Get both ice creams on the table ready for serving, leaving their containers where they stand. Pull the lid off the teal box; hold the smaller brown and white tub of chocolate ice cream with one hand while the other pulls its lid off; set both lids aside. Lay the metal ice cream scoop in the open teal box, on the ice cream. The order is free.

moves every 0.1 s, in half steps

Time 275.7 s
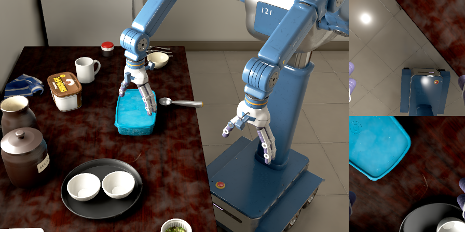C538 R477709539500600500575500434126t500425646i512574647m488574647e526606594 L561691464500600500425500566126t500575645i512426647m488426647e613597523

R504498504 L504498504
R502496502t500498499i500503499m500503499
Rt500490494i500510495m500510495
Rt500481487i500520488m500520488
Rt500477483i500524484m500524484
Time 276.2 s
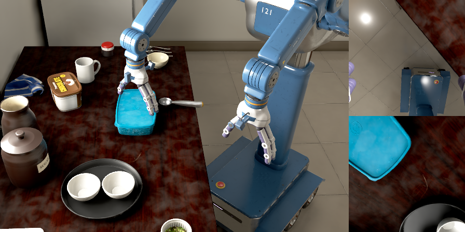C538 R477709539500600500575500434126t500412638i512587640m488586640e526606594 L561691464500600500425500566126t500575645i512426647m488426647e613597523

Rt500482485i500520486m500520486
hold
hold
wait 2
Lt500502499i500498499m500498499
Lt500510494i500490495m500490495
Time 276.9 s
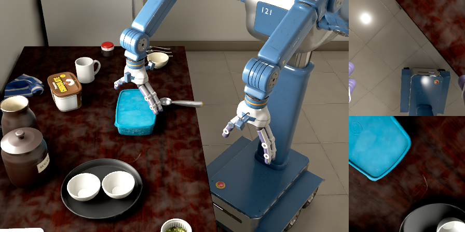C538 R477709539500600500575500434126t500399626i512602629m488602629e526606594 L561691464500600500425500566126t500575645i512426646m488426646e613597523

Lt500519488i500480489m500480489
Lt500523483i500476484m500476484
Lt500518485i500481486m500481486
hold
hold
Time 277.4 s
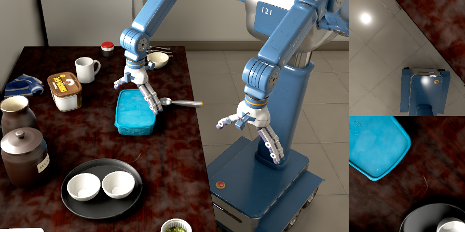C538 R477709539500600500575500434126t500399626i512602629m488602629e526606594 L561691464500600500425500566126t500601627i512400630m488400630e613597523

hold
Rt500501501i500499501m500499501
R504494508500510500500t500505505i500494504m500494504
R502488514500520500500
R502478520500536502500
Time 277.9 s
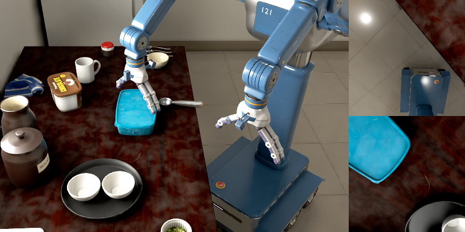C538 R477708540500600500568500427126t500403630i512597632m488597632e526605595 L561691464500600500425500566126t500602626i512400630m488400630e613597523

R499472528500552502500t500503502
R499464534500566500500t500509506i500494504m500494504
R499460538500576500500t500503502i500499501m500499501
R497458540500580500500t500506504i500495503m500495503
R497458540500582500500t500496497i500502498m500502498
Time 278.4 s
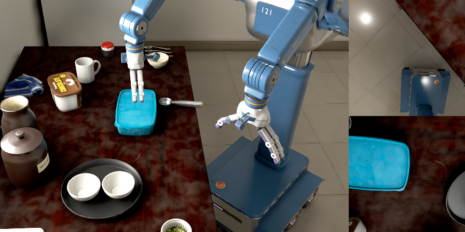C538 R476698549500600500508500400126t500409634i512593635m488593635e526596602 L561691464500600500425500566126t500602626i512400630m488400630e613597523

R497460540500580500500
R497460540500580500500t500495497
R497458540502580500500i500501499m500501499
R499458540502580500500
R499458540502582502500
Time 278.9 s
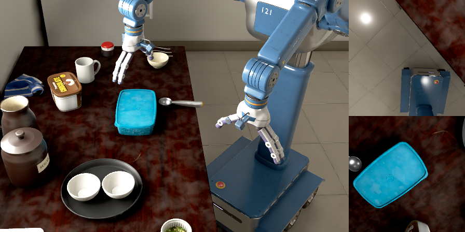C538 R475688558500600500439500421126t500404631i512595633m488595633e526587612 L561691464500600500425500566126t500602626i512400630m488400630e613597523

R497458540502580500500
R497458542500582500500
R497460540500580500500
R497462536502572500500
R499468532502562500500
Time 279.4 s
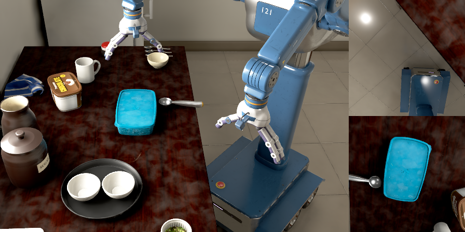C538 R473678567500600500402500479126t500404631i512594633m488594633e526581622 L561691464500600500425500566126t500602626i512400630m488400630e613597523

R500478524502544500500
R500484516502528500500
R500492510500514502500
R502496506
hold
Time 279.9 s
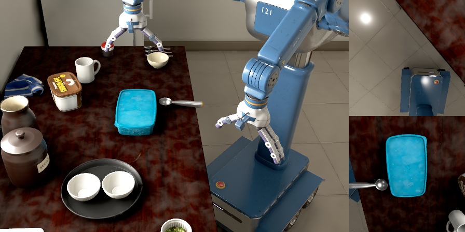C538 R473675570500600500400500497126t500404631i512594633m488594633e527579626 L561691464500600500425500566126t500602626i512400630m488400630e613597523

hold
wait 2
R504498506
R504496508
hold
hold
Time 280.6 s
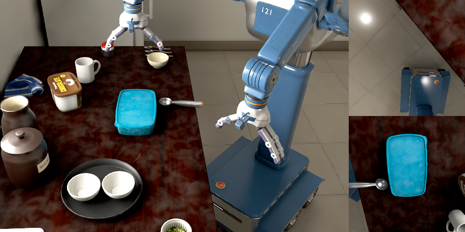C538 R473675570500600500400500496126t500404631i512594633m488594633e527578626 L561691464500600500425500566126t500602626i512400630m488400630e613597523

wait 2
R502504504 L504504504
R502514504e481548460 L504514504e480566480
R502526506e483562462 L504524504e482580480
R502534506e483572462 L504534504e482590480
R502542504e483576460 L504544504e480594480
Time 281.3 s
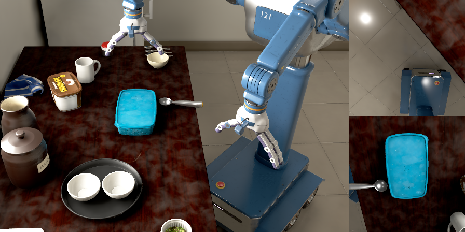C538 R473681570500600501400500496126t500404631i512594633m488594633e527584626 L561697464500600500425500566126t500602626i512400630m488400630e613602523

R502552504500502500500e481578458 L504552504e480598478
R502552504e479576460 L504550504e480596478
R502542506e483572462 L502540504e480592480
R502536506e485570464 L504538504e482590480
R502538506e485572464 L504538506e482590480
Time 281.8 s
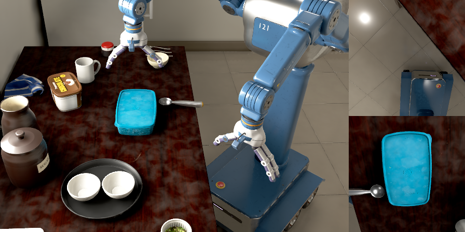C538 R473693570500600501400500497126t500404631i512594633m488594633e526596626 L561709464500600500425500566126t500602626i512400630m488400630e613615523

R504540504e483572462 L504540504e482592480
R502538504e485570464 L504538504e482590480
R502538504e485570464 L504538504e482588480
R502538504e485570464 L504538504e482588482
R502536504e485570464 L504536504e482588482
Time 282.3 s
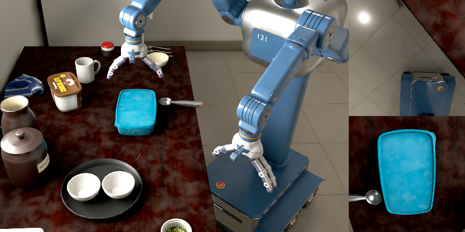C538 R473705570500600501400500497126t500404631i512594633m488594633e526607625 L561721464500600500425500566126t500602626i512400630m488400630e613626523

R502534504e485568466 L504536504e482586482
R502538506e485570466 L504538504e482588482
R502540504e485570466 L502540504e482588482
R502538504e485570466 L502538504e482588482
R502538504e485570466 L504538504e484586482
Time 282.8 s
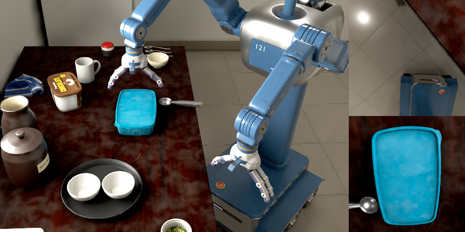C538 R473715570500600501400500497126t500404631i512594633m488594633e526618625 L561731464500600500425500566126t500602626i512400630m488400630e613637523

R502538504e485570466 L504538504e484588482
R502538504e485570466 L504538504e484588482
R502532504e487568468 L504532504e484584482
R502522504e489560470 L504522504e486576484
R502510504e487546468 L504508504e484562484
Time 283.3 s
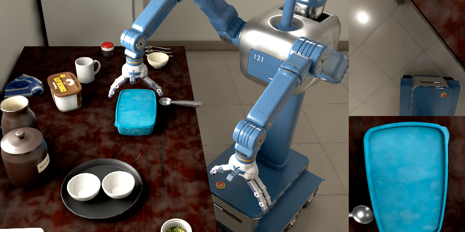C538 R473724570500600501400500497126t500404631i512594633m488594633e526629625 L561740464500600500425500566126t500602626i512400630m488400630e613647523

L504500504
hold
hold
hold
R502500504
R502514506
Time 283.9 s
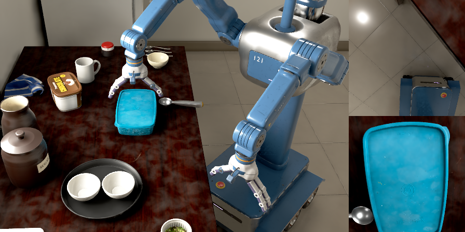C538 R473725570500600501400500497126t500404631i512594633m488594633e526629625 L561741464500600500425500566126t500602626i512400630m488400630e613648523

R502534506
R500558506
R500576508
R502574508
R502558506
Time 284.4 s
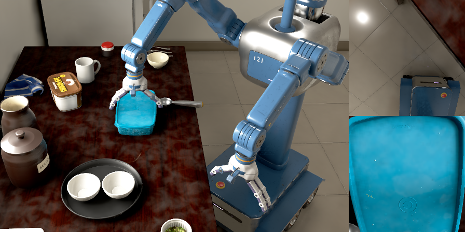C538 R473741571500600501400500497126t500404631i512594633m488594633e522635622 L561741464500600500425500566126t500602626i512400630m488400630e613648523

R502536504
R502520504
hold
hold
hold
hold
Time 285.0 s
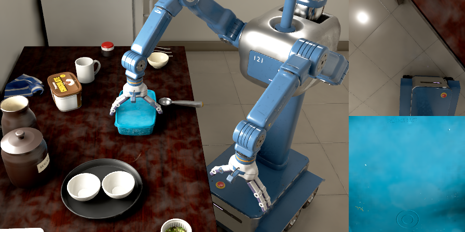C538 R473747571500600501400500497126t500404631i512594633m488594633e520637620 L561741464500600500425500566126t500602626i512400630m488400630e613648523

R502498504t500507505i500494504m500494504
Rt500513510i500488509m500488509
Ri500488508m500488508
Ri500486509m500486509
Rt500505503i500496502m500494503
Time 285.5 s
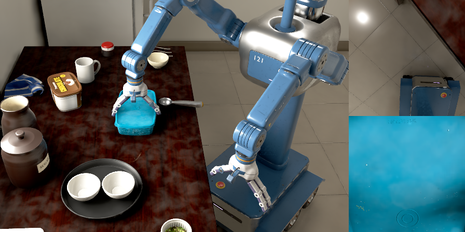C538 R473746570500600500400500497126t500411637i512587640m488588639e520637621 L561741464500600500425500566126t500602626i512400630m488400630e613648523

Rt500515506i500489504m500488505
Rt500525510i500482507m500481508
Rt500527511i500480508m500479509
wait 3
R502496504
R502494504
R502490504
R502488504
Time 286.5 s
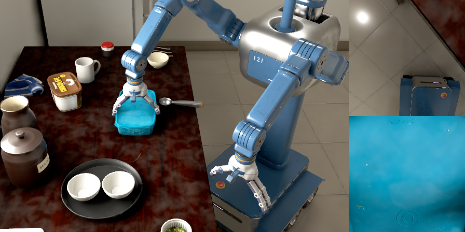C538 R473746570500600501400500497126t500413638i512585639m488586639e520637621 L561741464500600500425500566126t500602626i512400630m488400630e613648523

R502488504
hold
hold
L504498504
R504492504500498500500 L502498506498502502500t500494505i500507504m500507504
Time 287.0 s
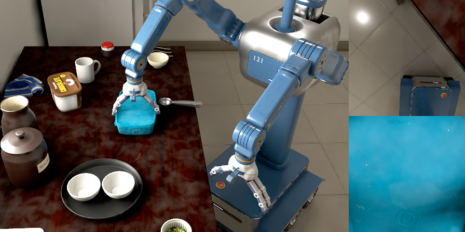C538 R473745570500600501400500497126t500412638i512585640m488586639e520637621 L561741464500600500425500566126t500602626i512400630m488400630e613648523

R510494500500490500500 L496498514496508506500t500488511i500512508m500512508
R520494496500480502500 L488496526492514510500t500488510i500507504m500507504
R534494489500462502500 L475496542486526516500t500495504i500504502m500504502
R544490481498448500500 L465496557482538524500t500499500i500502501m500502501
R546492481498444500500 L459496567481544530500t500496502i500505503m500505503
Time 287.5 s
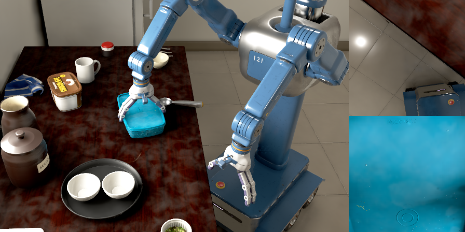C538 R481745567500600500406500466126t500412638i512585640m488586639e525635617 L554741474485598490443499582126t500591635i512410636m488410636e612640531

R542496483498450500500 L457496569481546532500t500498502i500502502m500502502
R532498489500464500500 L459496563485544530500t500492505i500507504m500507504
R518498496500480500500 L465498557489538528500t500500501i500500501m500500501
Rt500526510i500483507m500480508 L467498553491536528500i500499500m500499500
R504496502 L469498549496534526500
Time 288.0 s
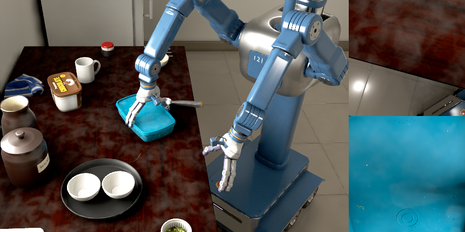C538 R486746564500600500417500445126t500413638i512585640m488586639e529633613 L543741488457590489475500597126t500588637i512413639m488412639e610633543

L469500553497536528500t500501499i500499499m500499499
L467500555499538530500
L461498559499542534500
L453498565503548538500
L445500573507554544500
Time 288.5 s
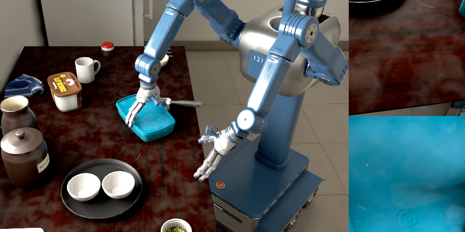C538 R486746564500600500417501445126t500413638i512585639m488587639e529633613 L530741503433573510514499599126t500589637i512412638m488412638e608635543

L441500579511558546500
L438500583517562546500
L434500587523564546500
L434500585527564545500
L436502583529560539500
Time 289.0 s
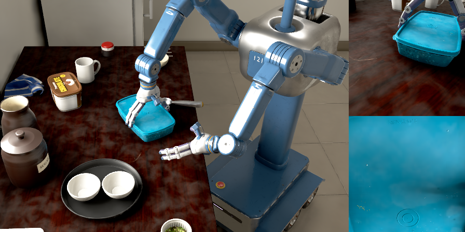C538 R486746564500600500417501445126t500413638i512585639m488587639e529633613 L512740525430538560564499576126t500589637i512412638m488412638e599656533

L445510581527552531500
L453518577526542524500
L463528571518530516500
L473534564510516508500
L479532560506506504500
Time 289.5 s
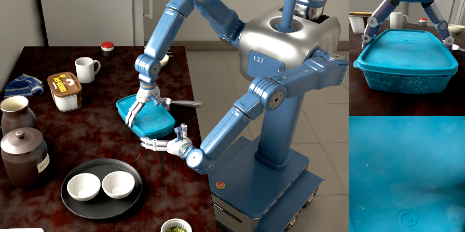C538 R486746564500600500416501445126t500413638i512586639m488587639e529633613 L501747541446517582584500555126t500589637i512412638m488412638e590688532

L483524554
L487514546
L493504538
L500496526
L504494520
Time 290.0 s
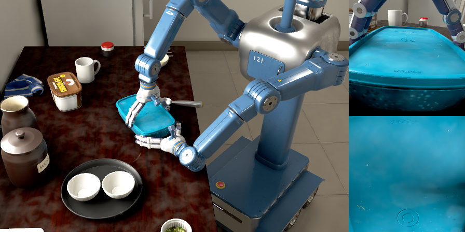C538 R486746564500600500416501445126t500413638i512586639m488587639e529633613 L495752550446516583584499555126t500589637i512412638m488412638e587695536

hold
L510492510
hold
L512492510
hold
